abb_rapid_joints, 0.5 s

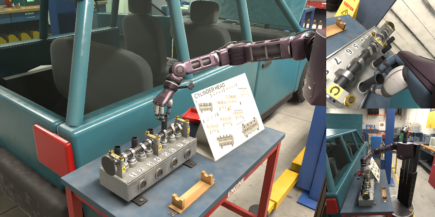R joints 74 27 -87 55 105 -48 -43, 623 -86 984, 0 0 -100, 50 87 0, 19, tips 12 20 105, 20 51 106, 5 52 105, -9 34 53, -18 33 48. Torso joints 791. Base. Camera 435 1074 1559, 15 -90 -41, -98 -17 2
MoveAbsJ [73.5,26.6,-86.9,55.1,105.0,-47.9,-42.7], vmax, fine, tool0;
g_MoveTo 18.7;
Set_thumb [12.1,20.4,104.9];
Set_index [20.3,51.2,106.0];
Set_middle [4.9,52.2,105.1];
Set_ring [-8.5,33.8,52.8];
Set_little [-17.6,32.8,47.6];
Set_torso [790.5];
Set_base [0.0,0.0,0.0];

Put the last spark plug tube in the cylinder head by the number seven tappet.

MoveAbsJ [72.8,26.9,-86.9,55.4,104.7,-47.3,-42.9], vmax, fine, tool0;
g_MoveTo 4.2;
Set_thumb [13.0,26.3,104.0];
Set_index [19.5,47.1,104.9];
Set_middle [4.9,51.0,104.7];
Set_ring [-8.6,33.9,53.4];
Set_little [-17.2,32.8,47.6];
